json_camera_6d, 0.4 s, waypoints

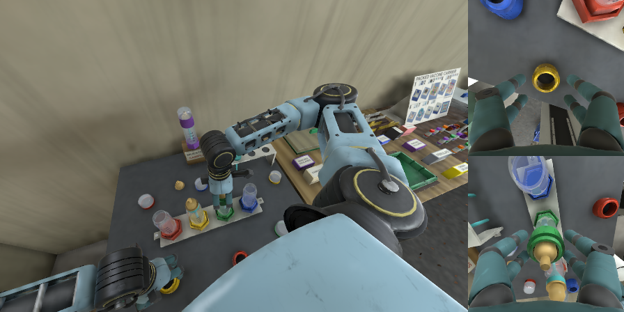R -39 130 516, -1 65 76, 13 75 -65, 54, tips 19 -35 131, 19 35 131, -19 35 131, -19 -35 131. L -198 352 439, 0 65 76, 75 -50 43, 60, tips 19 39 131, 19 -38 131, -19 -38 131, -19 38 131. Base. Camera 628, 0 -65 -76
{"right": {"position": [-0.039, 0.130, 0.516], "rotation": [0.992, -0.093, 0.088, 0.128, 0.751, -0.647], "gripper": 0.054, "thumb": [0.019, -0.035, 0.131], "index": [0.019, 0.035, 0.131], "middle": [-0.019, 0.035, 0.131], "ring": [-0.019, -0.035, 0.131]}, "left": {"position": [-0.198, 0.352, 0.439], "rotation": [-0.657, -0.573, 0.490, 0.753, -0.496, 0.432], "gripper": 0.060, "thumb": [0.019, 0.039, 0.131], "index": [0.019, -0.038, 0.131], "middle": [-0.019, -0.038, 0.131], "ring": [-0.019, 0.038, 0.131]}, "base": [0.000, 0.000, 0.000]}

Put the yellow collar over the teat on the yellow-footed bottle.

{"right": {"position": [-0.039, 0.133, 0.519], "rotation": [0.957, 0.222, -0.185, -0.289, 0.724, -0.626], "gripper": 0.025, "thumb": [0.019, -0.023, 0.130], "index": [0.019, 0.019, 0.128], "middle": [-0.019, 0.021, 0.129], "ring": [-0.019, -0.020, 0.129]}, "left": {"position": [-0.198, 0.378, 0.469], "rotation": [-0.656, -0.574, 0.490, 0.755, -0.495, 0.430], "gripper": 0.043, "thumb": [0.019, 0.029, 0.130], "index": [0.019, -0.025, 0.130], "middle": [-0.019, -0.025, 0.130], "ring": [-0.019, 0.025, 0.130]}, "base": [0.000, 0.000, 0.000]}
